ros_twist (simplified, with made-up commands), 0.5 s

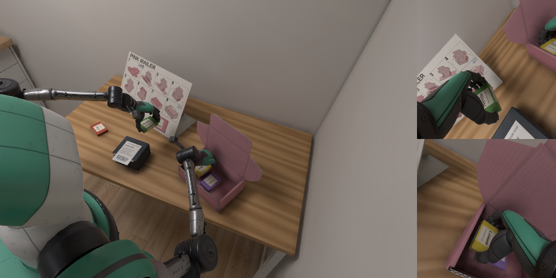R 530 70 50, -2 8 -100, 100 0 -2, 76, tips 15 2 124, 21 93 125, 4 93 126, -12 93 122, -28 89 109. L 457 329 159, 0 0 -100, -100 1 0, 76, tips 16 -3 124, 21 -94 126, 4 -94 125, -12 -93 121, -28 -90 109. Base. Camera 73 -373 937, 50 45 -74, 71 -70 6

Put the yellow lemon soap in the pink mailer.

right_twist: {linear: {x: 0.001, y: 0.001, z: -0.049}, angular: {x: 0.00, y: 0.00, z: 0.00}}
right_gripper: {position: 0.061}
right_thumb: {thumb_x: 0.000, thumb_y: 0.000, thumb_z: 0.000}
right_index: {index_x: 0.000, index_y: 0.000, index_z: 0.000}
right_middle: {middle_x: 0.000, middle_y: 0.000, middle_z: 0.000}
right_ring: {ring_x: 0.000, ring_y: 0.000, ring_z: 0.000}
right_little: {little_x: 0.000, little_y: 0.000, little_z: 0.000}
left_twist: {linear: {x: 0.000, y: 0.000, z: 0.000}, angular: {x: 0.00, y: 0.00, z: 0.00}}
left_gripper: {position: 0.061}
left_thumb: {thumb_x: 0.000, thumb_y: 0.000, thumb_z: 0.000}
left_index: {index_x: 0.000, index_y: 0.000, index_z: 0.000}
left_middle: {middle_x: 0.000, middle_y: 0.000, middle_z: 0.000}
left_ring: {ring_x: 0.000, ring_y: -0.002, ring_z: 0.001}
left_little: {little_x: 0.000, little_y: 0.000, little_z: 0.000}
cmd_vel: {linear: {x: 0.000, y: 0.000}, angular: {z: 0.000}}
